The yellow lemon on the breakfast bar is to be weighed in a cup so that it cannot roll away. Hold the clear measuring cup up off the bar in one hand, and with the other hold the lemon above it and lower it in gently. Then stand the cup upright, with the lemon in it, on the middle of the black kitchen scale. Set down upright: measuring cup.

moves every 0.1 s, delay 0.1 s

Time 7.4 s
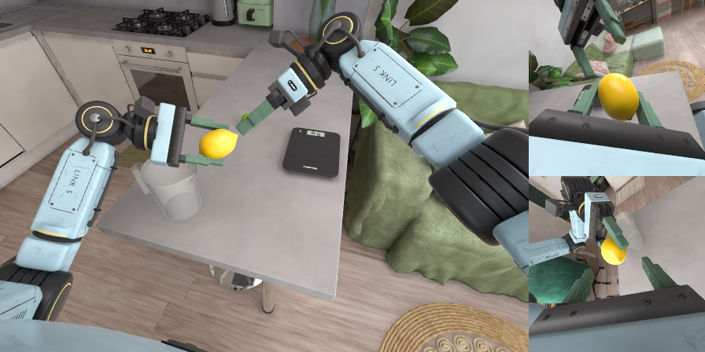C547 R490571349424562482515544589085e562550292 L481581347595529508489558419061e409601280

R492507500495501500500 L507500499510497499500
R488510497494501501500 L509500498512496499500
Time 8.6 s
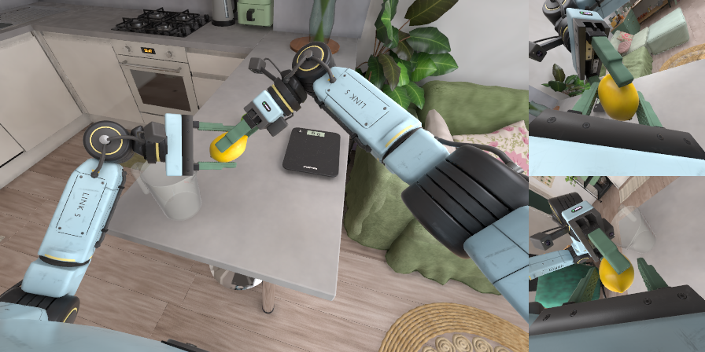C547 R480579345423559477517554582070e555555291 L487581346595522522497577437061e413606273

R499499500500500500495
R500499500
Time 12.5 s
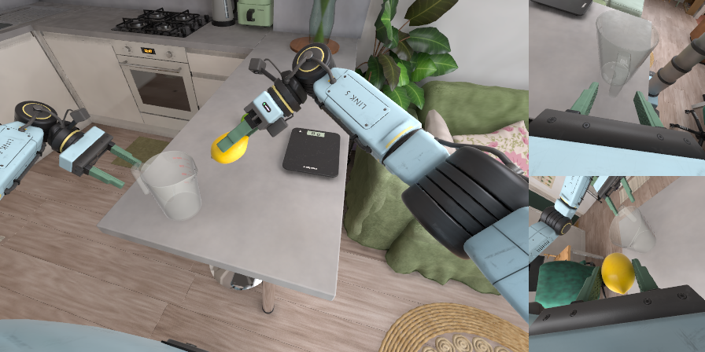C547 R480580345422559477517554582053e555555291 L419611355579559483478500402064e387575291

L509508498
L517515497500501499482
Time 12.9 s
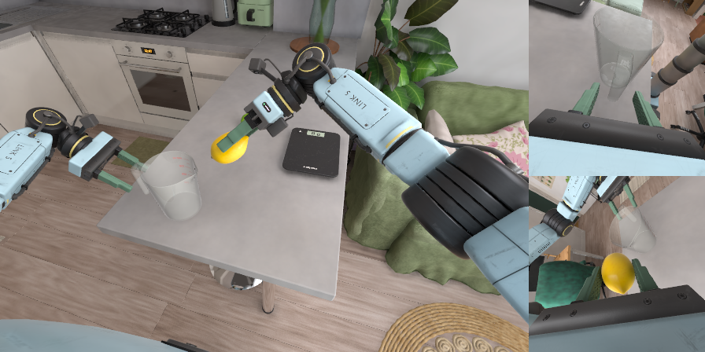C547 R480580345422559477517554582053e555555291 L425616354579558482477500403046e389578290

L521516495
L517513495500500499500
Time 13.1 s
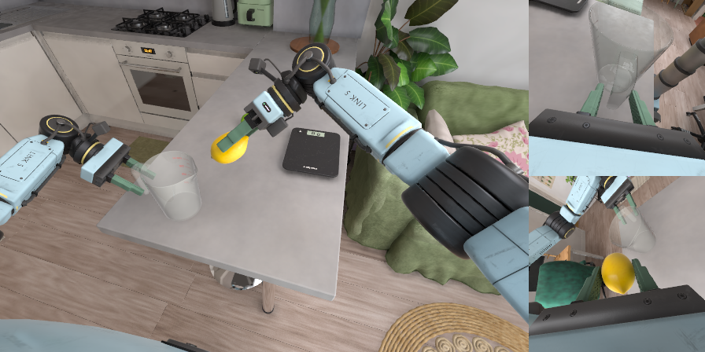C547 R480580345422559477517554582053e555555291 L430620353580557482478500402046e390581288

L510507497
hold
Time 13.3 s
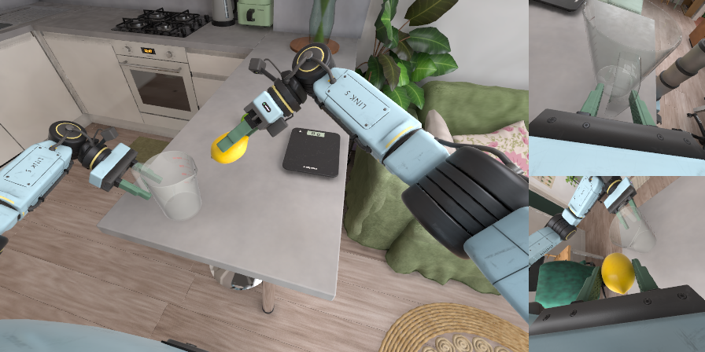C547 R480580345422559477517554582053e555555291 L432621352580557482478500403046e390582288

hold
L500500500500500500460
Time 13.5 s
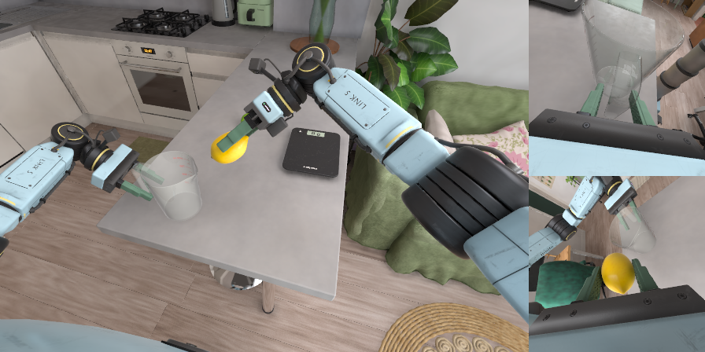C547 R480580345422559477517554582053e555555291 L432622352580557482478500403046e390582287

L500500500500500500460
L500500500500500500460
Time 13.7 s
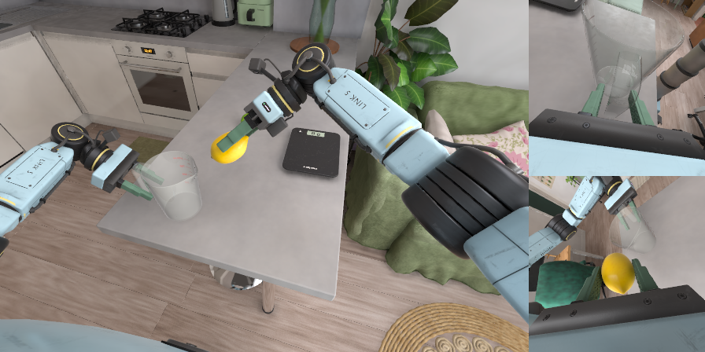C547 R480580345422559477517554582053e555555291 L432622352580557482478500403036e390582288

L500499500500500500471
hold
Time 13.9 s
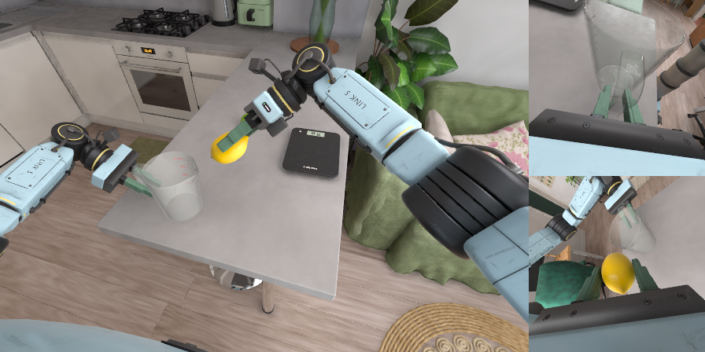C547 R480580345422559477517554582053e555555291 L432622352580557482478500402021e390582287

hold
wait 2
R503492500501500496500 L505487501500498500500
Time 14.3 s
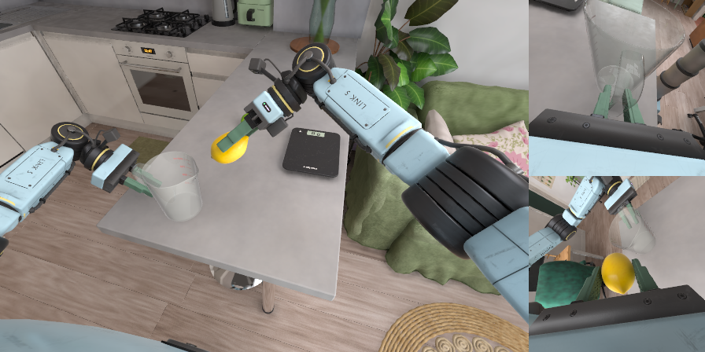C547 R480580345422559477517554582053e555555291 L432622352580557482478500402021e390582287

R506484501503500492500 L513476501500496500500
R511479501504500488500 L524472501500494500500
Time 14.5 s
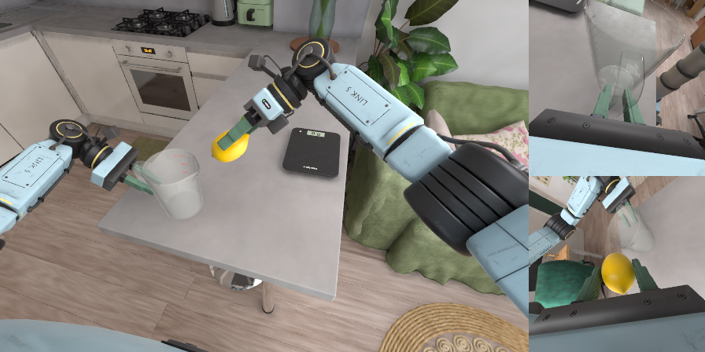C547 R481577345425562478519553583053e556554291 L434618352580558483480500402021e390582287

R517478501505500485500 L534476502500492499500
R521478503505500484500 L542481503500491499500e504510494
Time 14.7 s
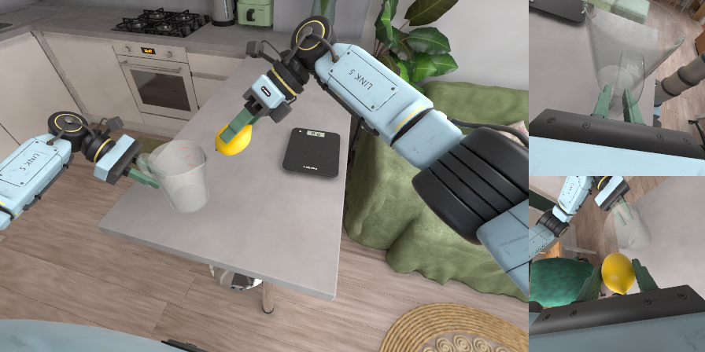C547 R485572346433572481525546585053e558547293 L442611353581558489487500401021e388582284

R523481503505499483500 L547486502500491499500
R523483503505499483500 L549489502500492499500
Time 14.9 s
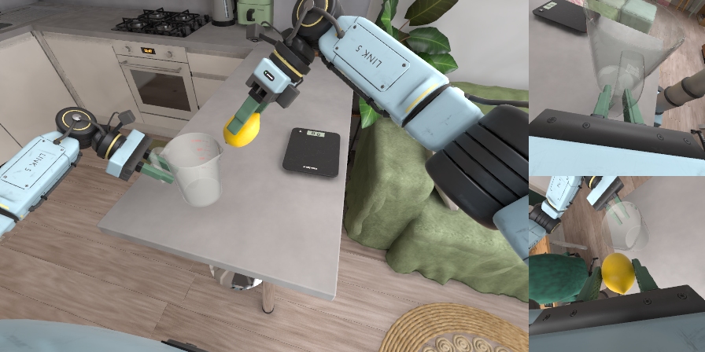C547 R488568346440578483529541586053e558544293 L449609353581558493492500400021e389583284

R524485504505499483500 L549491501500492499500
R525488506505499483500 L550493502500492499500
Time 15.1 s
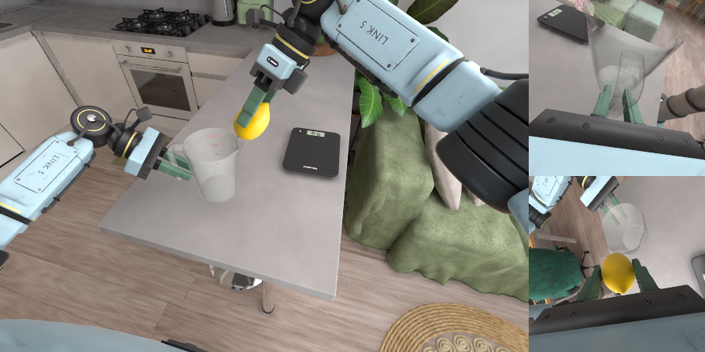C547 R493565347451586486533534588053e558538293 L460607353582558498498500400021e391585284

R526490507505500482500 L551494502500492500500
R526493508506500482500 L552495502500492500500e522513508
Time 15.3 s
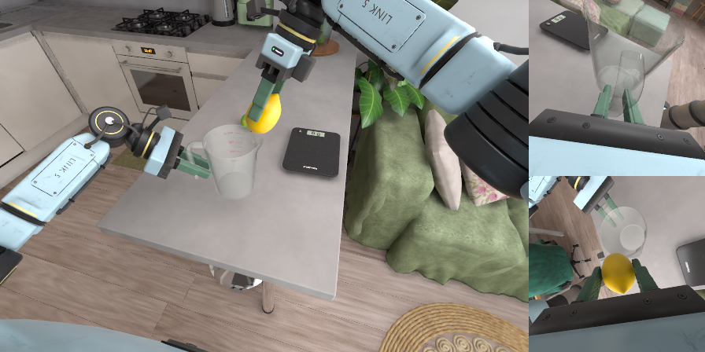C547 R500562349466593490538524590053e557531293 L474605353581558504505500400021e395588286

R527495509506499483500 L551495502500492499500e525514508
R528499511505499484500 L549494501500492499500e526512509
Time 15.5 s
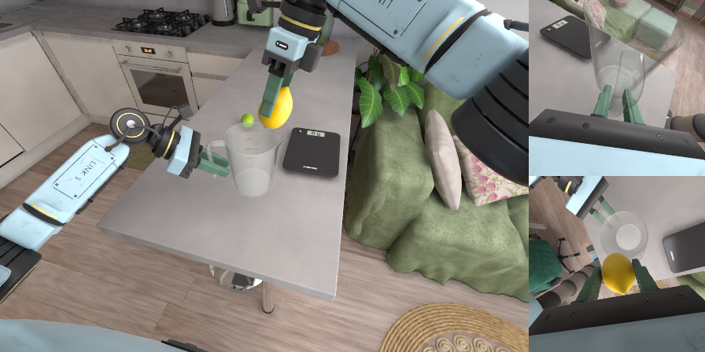C547 R504562350475597493539517590053e557529293 L482604354581558508510500401021e398590287

R528503513504500484500 L546494501501493499500
R525507514504500486500 L539494501501494500500
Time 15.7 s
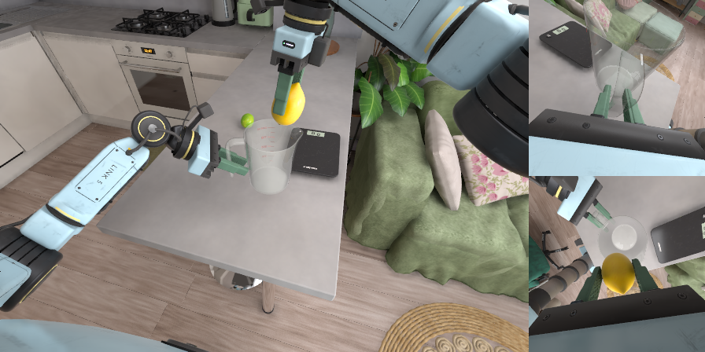C547 R510562353487599496540509591053e556526293 L493603354581558513516500401021e404592289

R520509513503500490500 L530493501500496500500
R512506509502500494500 L517495500500498499500
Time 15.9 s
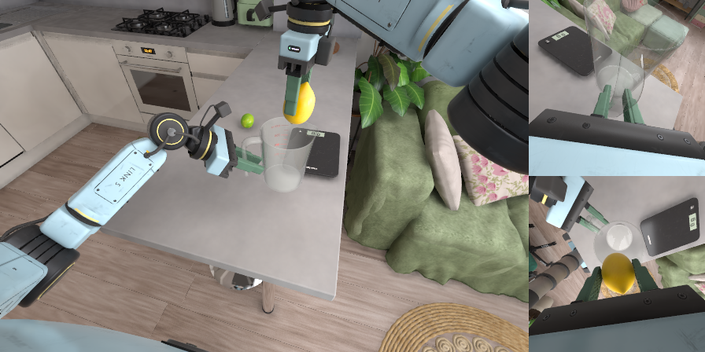C547 R517564356498600499541502591053e553524293 L502601354580558517520500402021e411594292

hold
hold
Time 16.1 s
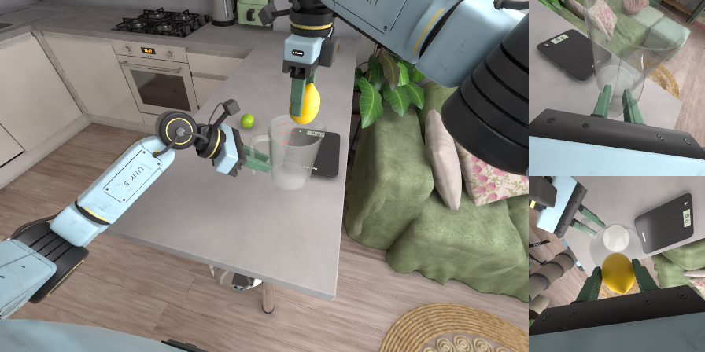C547 R518565357500600500541500591053e552524292 L503601354580558517521500402021e411594292

L499499500
R500502500
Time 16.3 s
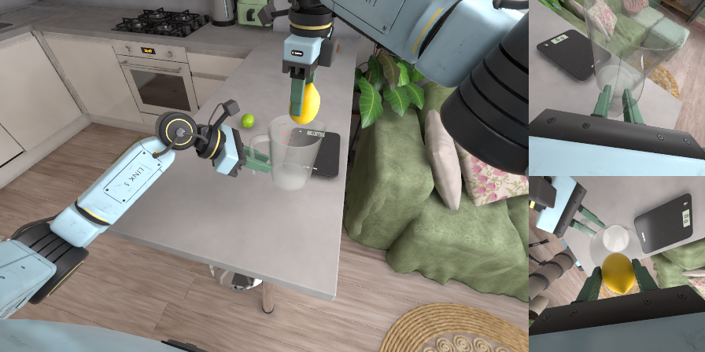C547 R518565357500600500541500591053e552524293 L503601354580557517521500402021e412595292

R499512501
R497524503
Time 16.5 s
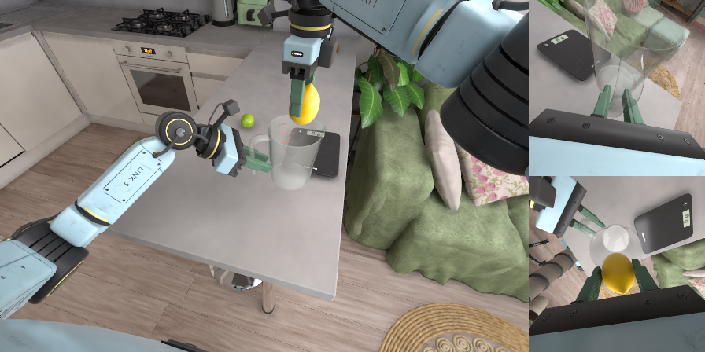C547 R517567357500600500541500591053e552526293 L503601354580557517521500402021e412594292

R496532503
R498536502
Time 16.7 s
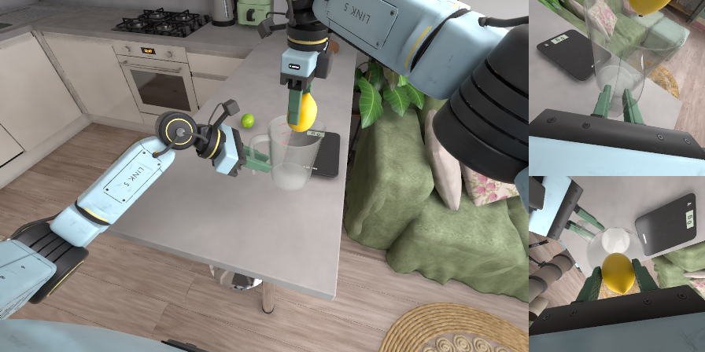C547 R517572358500600500541500591053e552527293 L503601354580557517521500402021e412594292

R500538501
R500538500
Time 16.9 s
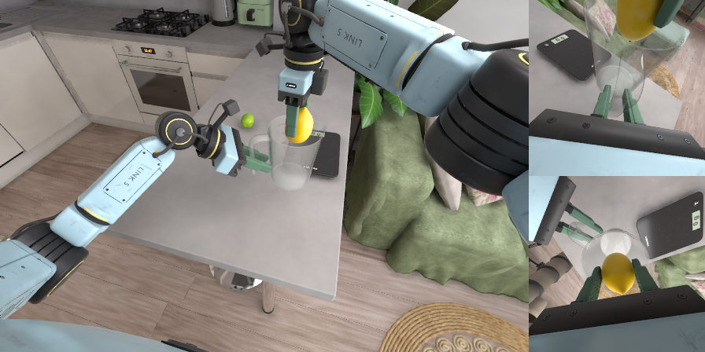C547 R517580358500600500541500591053e552531293 L503601354580557517521500402021e412594292

R499536499
R500534500
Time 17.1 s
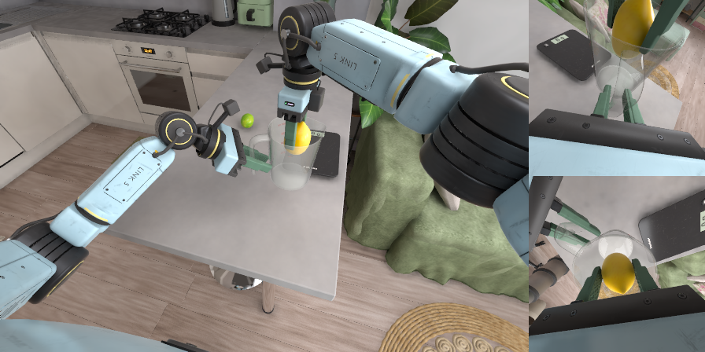C547 R516590358500600500541500591053e553538293 L503601354580557517521500402021e412594292

R500529500
R500523500
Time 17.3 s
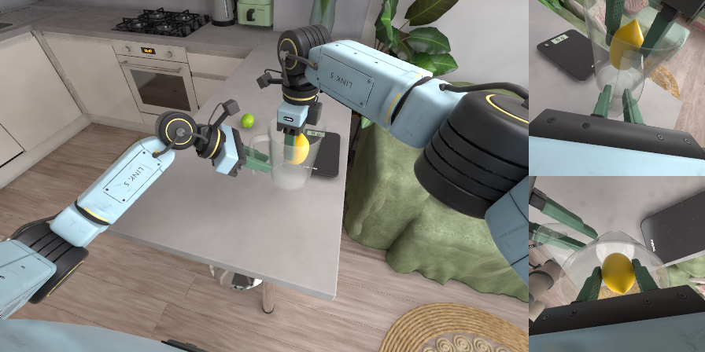C547 R516595358500600500541500591053e553540293 L503601354580557517521500402021e412594292

R500513500
R500504500500500500514
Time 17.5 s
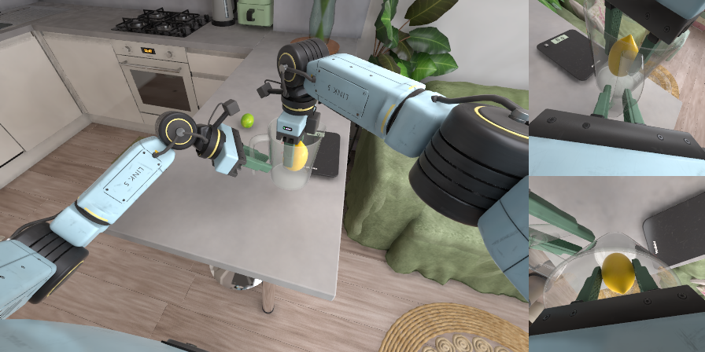C547 R516600358500600500541500591053e552543293 L503601354580558517521500402021e412594292

hold
hold
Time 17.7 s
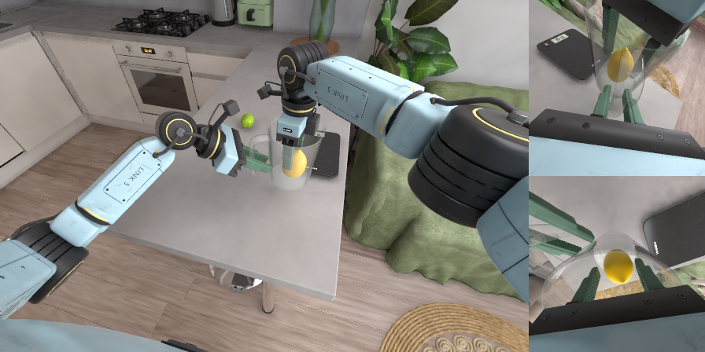C547 R516600358500600500541500591067e552543293 L503601354580558517521500402022e412594292

hold
R500498500
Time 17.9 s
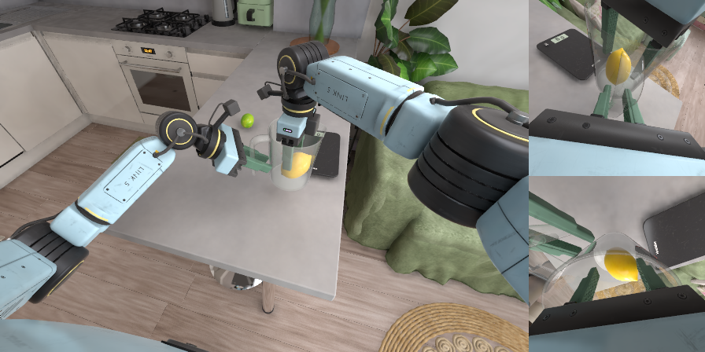C547 R516600358500600500541500591067e552543293 L503601354580558517521500402022e412594292

R500484500
R500468500
